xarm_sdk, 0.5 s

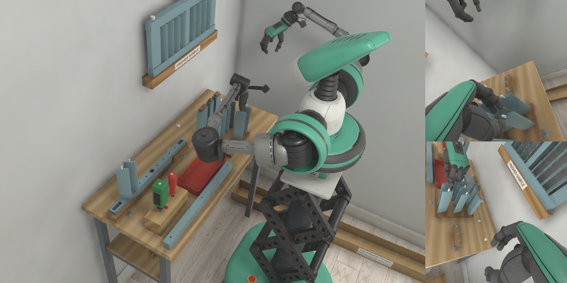R 398 -480 318, 0 0 -100, 70 72 0, 37, tips 14 21 124, 24 73 125, 6 74 126, -10 40 66, -22 39 60. L 371 -143 210, 0 0 -100, -34 94 0, 16, tips 15 -31 124, 24 -62 126, 6 -62 125, -10 -40 67, -22 -39 60. Base. Camera -171 1174 1291, 33 -66 -68, -86 -50 6
right.set_servo_cartesian([398.0, -480.5, 318.5, -180.0, 0.3, 135.7])
right.set_gripper_position(332)
right.move_thumb(14.3, 21.0, 123.8)
right.move_index(24.2, 73.2, 124.9)
right.move_middle(6.1, 73.7, 125.5)
right.move_ring(-9.7, 40.0, 65.6)
right.move_little(-21.6, 39.3, 59.7)
left.set_servo_cartesian([371.5, -142.9, 209.5, -179.8, 0.2, -160.0])
left.set_gripper_position(145)
left.move_thumb(14.9, -31.0, 124.2)
left.move_index(23.5, -62.4, 125.6)
left.move_middle(6.0, -62.4, 124.8)
left.move_ring(-10.0, -40.3, 66.5)
left.move_little(-21.5, -39.1, 60.1)
base.move(0.0, 0.0, 0.0)

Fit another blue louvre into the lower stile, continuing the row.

right.set_servo_cartesian([398.1, -480.5, 318.4, -180.0, 0.3, 135.7])
right.set_gripper_position(333)
right.move_thumb(14.5, 21.2, 123.8)
right.move_index(24.2, 73.3, 124.9)
right.move_middle(6.1, 73.6, 125.5)
right.move_little(-21.4, 39.3, 59.8)
left.set_servo_cartesian([370.3, -143.6, 177.1, -179.8, 0.2, -159.5])
left.set_gripper_position(148)
left.move_thumb(15.1, -31.6, 124.2)
left.move_index(23.1, -61.9, 125.6)
left.move_middle(5.8, -61.6, 125.0)
left.move_ring(-10.0, -40.4, 66.8)
left.move_little(-21.2, -38.9, 60.3)
base.move(0.0, -0.1, 0.0)
